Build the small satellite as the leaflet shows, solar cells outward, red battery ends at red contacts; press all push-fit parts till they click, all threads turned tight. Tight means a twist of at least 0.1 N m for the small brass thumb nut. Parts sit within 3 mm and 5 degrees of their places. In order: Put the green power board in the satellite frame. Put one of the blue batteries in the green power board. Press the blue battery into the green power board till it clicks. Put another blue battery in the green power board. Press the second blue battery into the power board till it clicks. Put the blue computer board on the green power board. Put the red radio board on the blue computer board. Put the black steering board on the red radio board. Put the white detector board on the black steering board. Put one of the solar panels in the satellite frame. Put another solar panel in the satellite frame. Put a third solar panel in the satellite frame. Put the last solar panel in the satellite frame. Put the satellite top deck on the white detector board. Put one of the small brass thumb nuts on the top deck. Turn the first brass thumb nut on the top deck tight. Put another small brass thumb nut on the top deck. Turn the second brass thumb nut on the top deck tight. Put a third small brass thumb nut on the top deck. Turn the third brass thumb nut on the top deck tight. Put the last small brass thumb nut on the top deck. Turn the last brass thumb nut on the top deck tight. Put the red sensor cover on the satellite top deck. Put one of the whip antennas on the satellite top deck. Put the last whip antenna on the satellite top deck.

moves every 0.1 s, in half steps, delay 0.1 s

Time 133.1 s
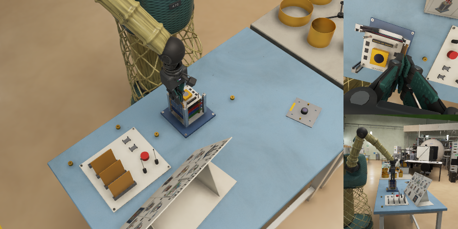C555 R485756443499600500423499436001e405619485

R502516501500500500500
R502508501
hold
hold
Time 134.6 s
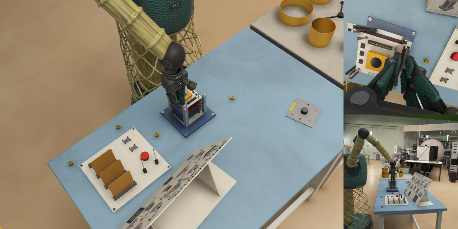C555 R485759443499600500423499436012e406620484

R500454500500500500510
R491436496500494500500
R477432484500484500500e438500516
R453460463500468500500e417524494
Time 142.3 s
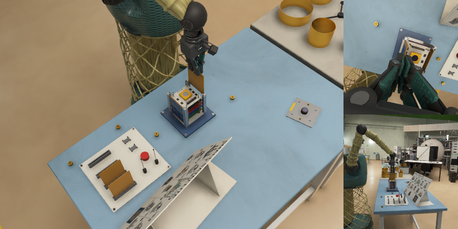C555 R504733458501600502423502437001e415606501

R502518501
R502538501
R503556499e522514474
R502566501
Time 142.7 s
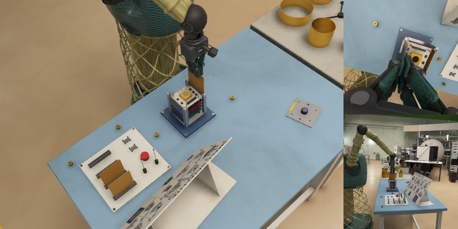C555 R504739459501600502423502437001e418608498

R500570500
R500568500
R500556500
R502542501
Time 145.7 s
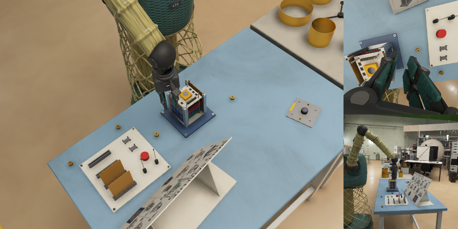C555 R474747429501600502400501491022e411611494

R408512408499556502500e494518477
R408512408498554503500e496520473
R408512408498554503500
R409512406499554502500
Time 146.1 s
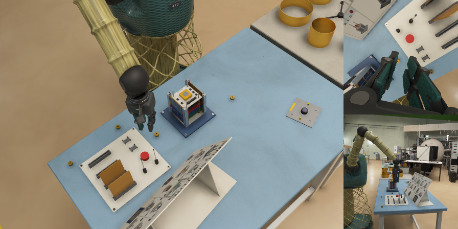C555 R455750409501600501405500531022e408616488

R409512406499554502500
R411512410498552503500e500532461
R422512423498546503500
R439512437499538502500
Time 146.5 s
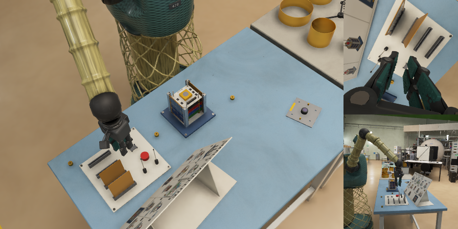C555 R438752391500600501421500562022e408621482

R462518460499524502500
R480526479497512501500
R493518493497506501500
hold
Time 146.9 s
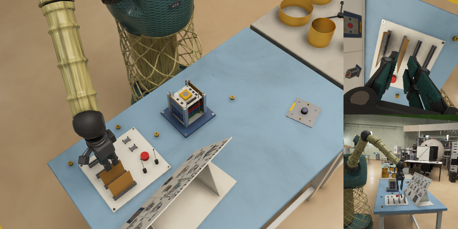C555 R428756381500600501435500576022e408626476

R502500501
hold
R502502501
R497512501
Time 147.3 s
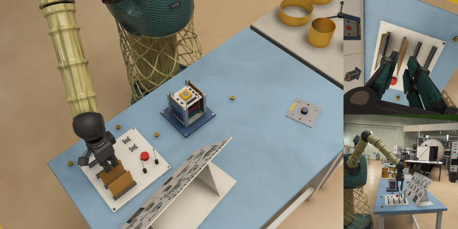C555 R428757381500600500436500577022e408627475

R496524499
R497528501
R500526500
R502514501
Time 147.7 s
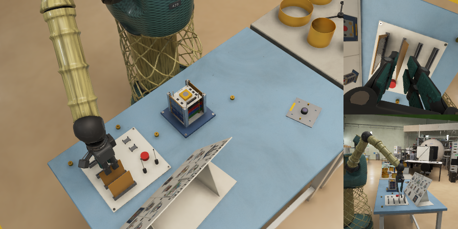C555 R427762381500600500436500577022e408629473

hold
hold
R500498500500500500478
R500500500
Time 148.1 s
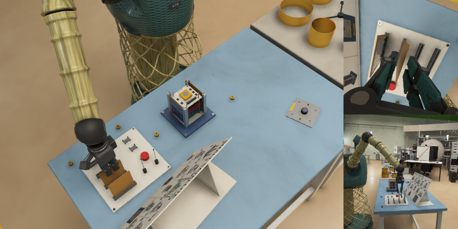C555 R427764381500600500436500577022e409630472

hold
hold
hold
hold
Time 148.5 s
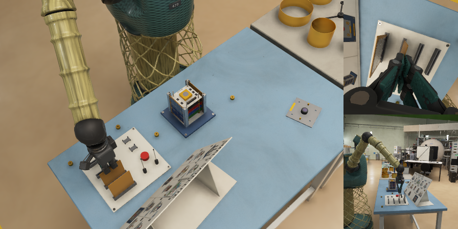C555 R427764381500600500436500577001e409630472

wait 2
R502476501
R503450502e493480522
R505418506500494500500e488468535
R513400513500484500500e486460546
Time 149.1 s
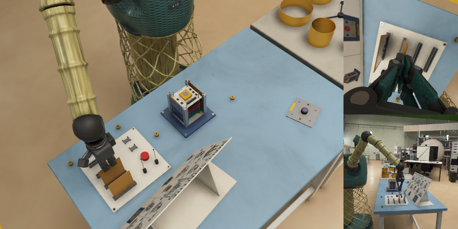C555 R427757381500600500435500576001e408628475

R532400527500462500500e481458550
R551416542501440503500e475464548
R563442550501426503500e470474537
R568464553502420501500
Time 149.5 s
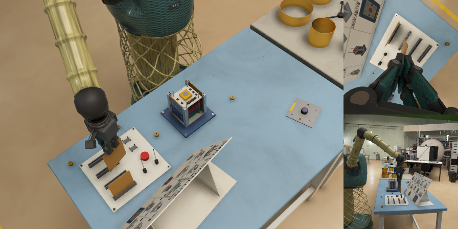C555 R437736389499600499410499544001e402618487

R568476553503420499500
R568478553501420498500
R568476556501420498500e463500511
R568474556501420498500e464504507
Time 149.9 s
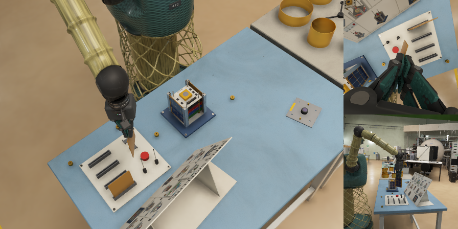C555 R450732399499600500400499493001e398616490

R568476553501420498500e470508501
R568478553502420501500e473510496
R568476553500418500500
R567476555501418498500
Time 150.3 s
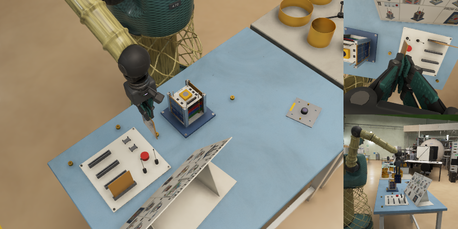C555 R464727411499600500423499437001e391617491

R567476555501420498500
R569478555502420501500
R569476555502420501500e494516481
R568476553501420498500
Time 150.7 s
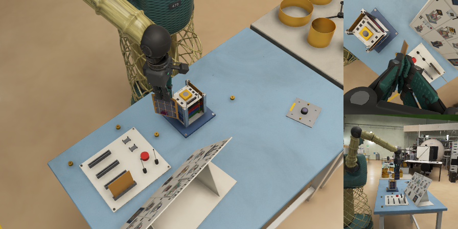C555 R481721424499600500480499402001e389620488

R565478554501420498500
R567478555501422498500
R568482553503424499500e514518476
R562492547502430501500e516520472
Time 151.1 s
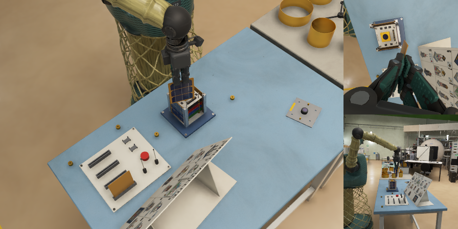C555 R495716436499600500539500408001e391623484

R544526535500446500500
R529556525501464498500
R515562513501482498500
R505548503501494498500
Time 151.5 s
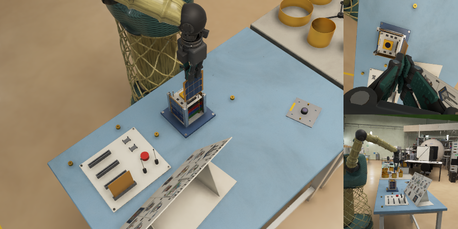C555 R502725442499600500564501423001e395627478

R499526502
hold
hold
hold
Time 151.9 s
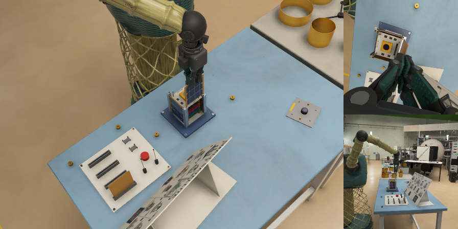C555 R502729442500600500564500423001e395628477

hold
R502502501
R501504503497500501500
R499506502
R499508502
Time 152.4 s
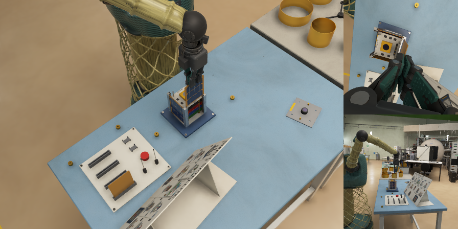C555 R502729442500600499564500423001e396627478

R502510501
R502512501
R502512501
R499510502
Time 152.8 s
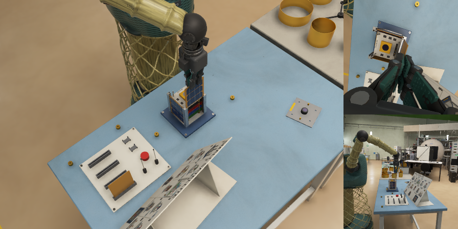C555 R502732442500600499564500423001e397628477

R499508502
hold
hold
R502498501
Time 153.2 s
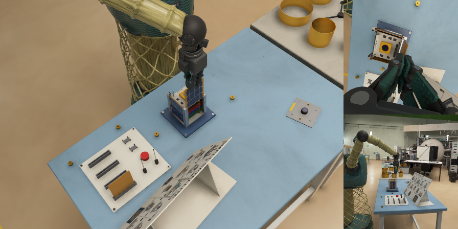C555 R502733442500600499564500423001e397628477

hold
R500510500
R500528500e503512485
R502548501
R503562499501502498500
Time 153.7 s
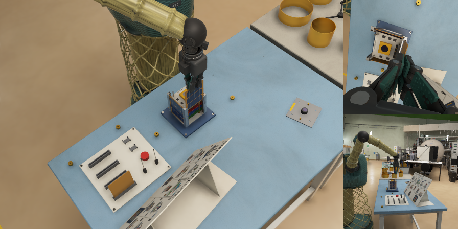C555 R502739442500600499564500423001e398630474

R500570500
R499570502500500500500
R501560503e518520481
R502546501
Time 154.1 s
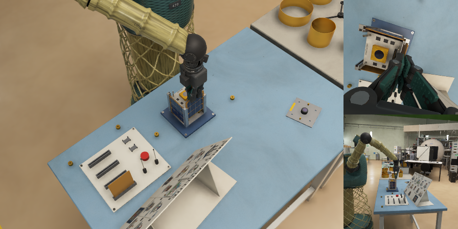C555 R502754442500600500564500423001e402634470

R500532500
R502520501
R501510503
hold
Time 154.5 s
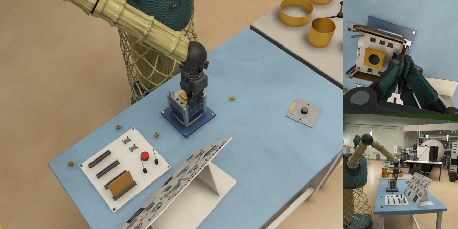C555 R502759442500600500564500423001e404635468

hold
R502502501500500500510
R502502501500500500503
hold
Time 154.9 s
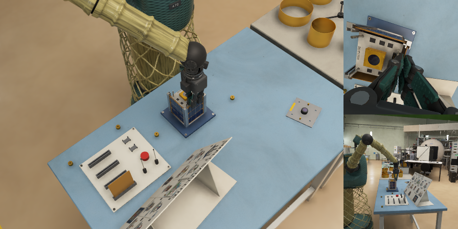C555 R502759442500600499564499423010e404635468

hold
hold
hold
hold
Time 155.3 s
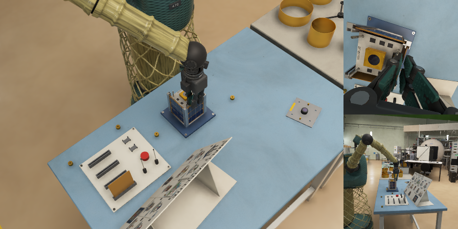C555 R502758442500600500564500423008e404635468

R499480502
R497456501500500500514
R491434492
R480432479e458492515
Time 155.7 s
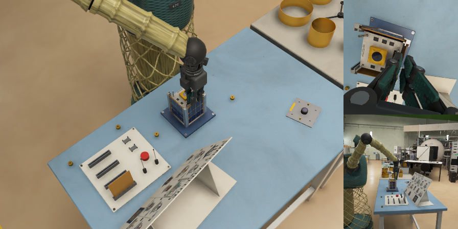C555 R501752442500600500564500423008e402634470

R460458456e449508504
R440490435e446522494
R424508417e442534489
R415514408e440538488
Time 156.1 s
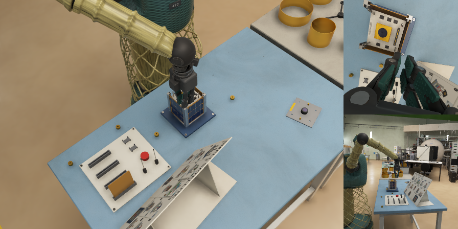C555 R489746428500600500564500423022e388637471

R410514405e442540489
R410514402e446542490
R410516402e452542489
R411514403e458540491
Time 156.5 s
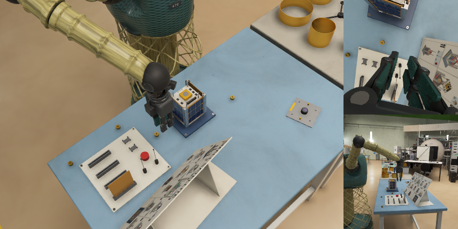C555 R470749407501600500564500423022e376646468

R408514404499500502500e463538490
R408514404e469540489
R411514403e476538486
R414514405e483538486
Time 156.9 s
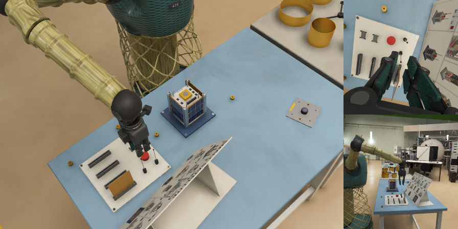C555 R450752386500600501564500423022e369655466

R425512418e490532486
R439512434499500502500
R462518457
R481526478
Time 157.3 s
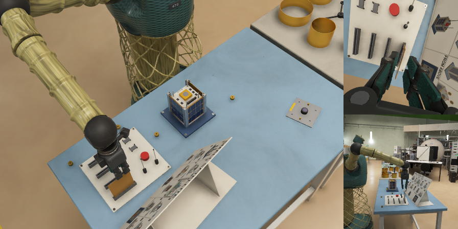C555 R437756371500600501564501423022e367662463

R494520491
hold
hold
hold
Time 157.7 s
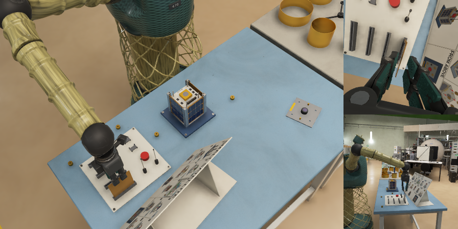C555 R435758370500600501564501423022e368663462

hold
hold
R503510502
R504522501500498500500
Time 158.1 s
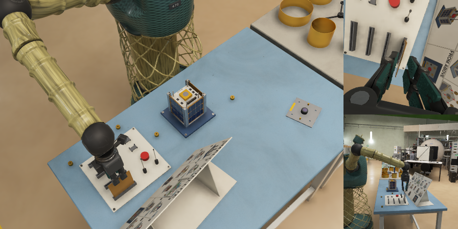C555 R436759370500600500564500423022e368663462

R504526501
R503522499
R501512503
R501502503
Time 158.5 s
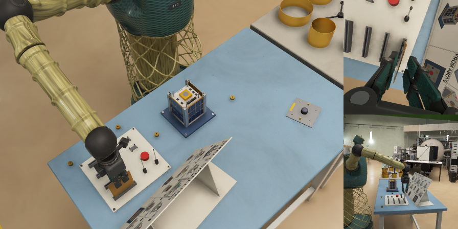C555 R436764370500600501565501424022e369664461

hold
R502498501500500500478
hold
hold
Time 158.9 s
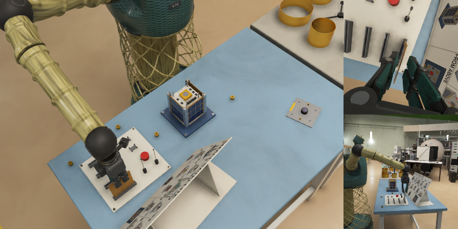C555 R436764370500600501565500424014e369664461

hold
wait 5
R502496501
hold
hold
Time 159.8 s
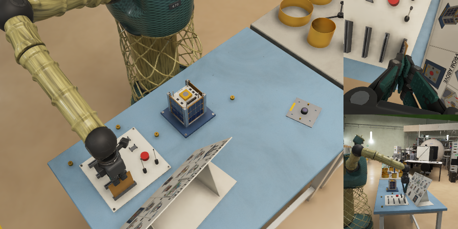C555 R436764370500600501565501424001e369664461

hold
R501478503
R501452503e490488510
R503422507e490478518
R505400511e493468522
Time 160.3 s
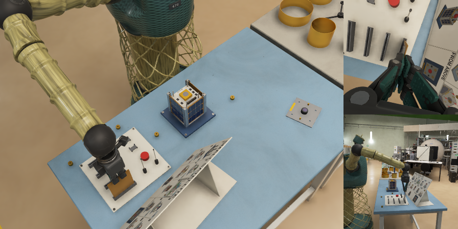C555 R436759370500600500565500424001e368663462

R515388525
R525388541
R536402564
R546422585e487458537
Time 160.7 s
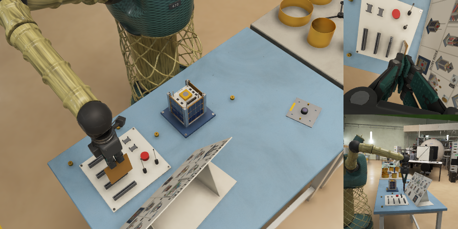C555 R440734377500600500565500424001e365651470

R556446599e485464536
R560468607e489466534
R563482611e494468530
R564488612e498468528
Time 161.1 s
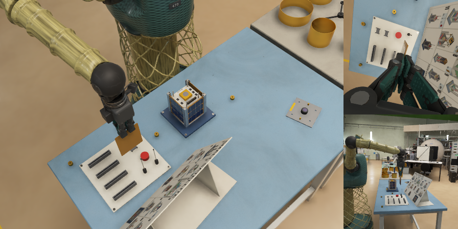C555 R451724398500600500565500424001e363643478

R563490613e504468527
R563490613e508468524
R563490613e513468523
R563492613e519464522
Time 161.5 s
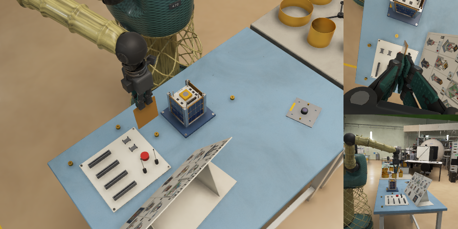C555 R463722419500600499565500424001e364638482

R566492613e524464521
R564492612e530462520
R559492605e530464520
R554496595e531466519
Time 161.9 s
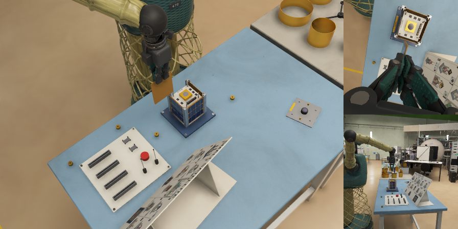C555 R476720443499600500565500424001e369630487

R544516578e532478507
R531536557501502498500e527490496
R517546531
R507542512
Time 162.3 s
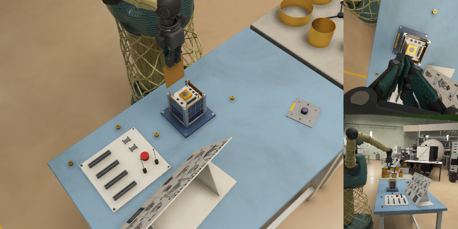C555 R486724460500600499564500423001e377624489

R503526502
hold
hold
hold
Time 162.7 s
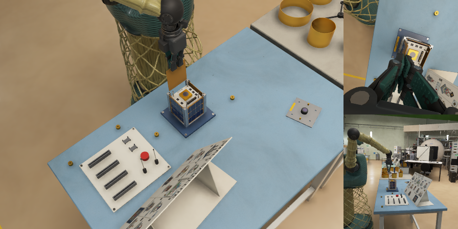C555 R486728461500600500564500423001e378624488

hold
hold
R500500500
hold
R500500500
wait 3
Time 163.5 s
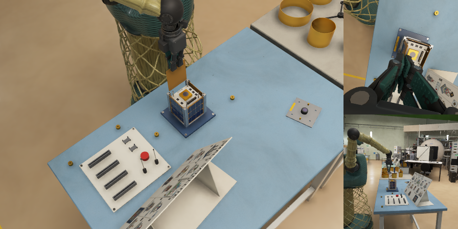C555 R486728461500600500564500423001e378625488

R502502501502500501500
R503504499503500502500
R503506499
R502510501
R499510502
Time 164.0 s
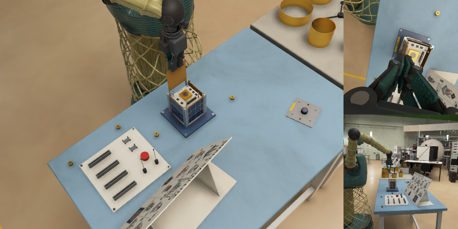C555 R486729460499600502564502423001e379625487

R500510500
R500510500
R502512501
R502510501
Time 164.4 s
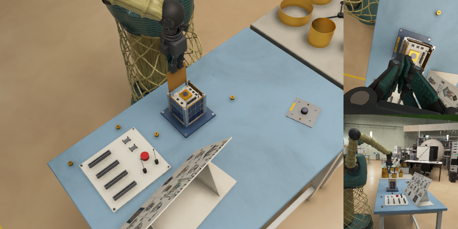C555 R486732460499600502564502423001e380625486

hold
hold
R499502502
R499518502
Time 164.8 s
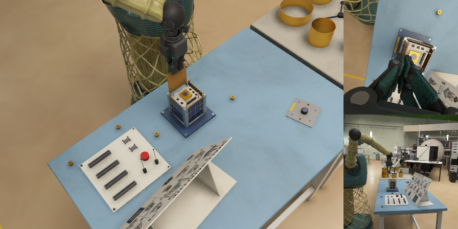C555 R486733461499600501564502423001e380625485

R502536501
R502554501
R500566500e519518472
R500570500
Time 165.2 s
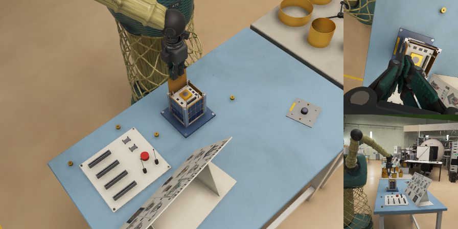C555 R486742461499600502564502423001e383626483

R500568500
R502556501
R501540503
R499526502
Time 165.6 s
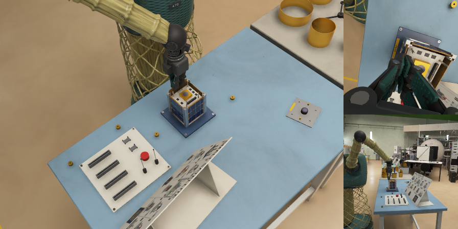C555 R486756461499600502564502423001e389630477

R499516502
R502508501
hold
hold
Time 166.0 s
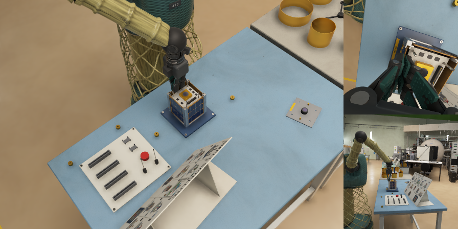C555 R486759461499600501564502423001e391630476

R500500500
hold
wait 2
R502500501500500500510
R502500501500500500506
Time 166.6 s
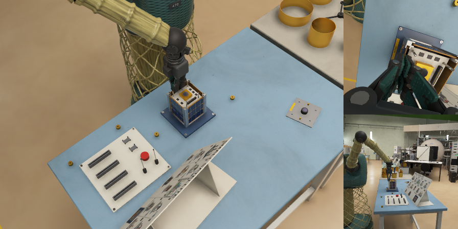C555 R486759461499600501564502423001e391630476

hold
hold
hold
hold
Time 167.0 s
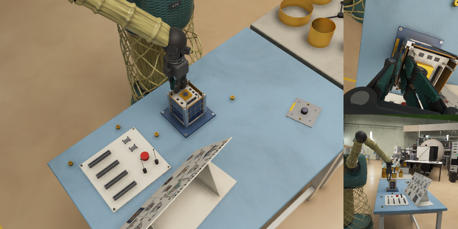C555 R486759461499600501564502423012e391630476

R500478500
R502452501500500500526
R512426501
R528418498500498500500e495484518
